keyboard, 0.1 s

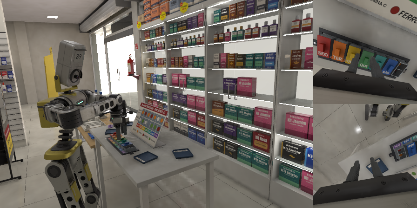R -231 409 1123, 0 100 0, -24 0 97, 32. L -263 511 1486, 0 100 0, 59 0 -81, 32. Base. Camera 589, -1 20 98, 100 5 0

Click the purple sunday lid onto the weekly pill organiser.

L> a3 r1 w26 q4
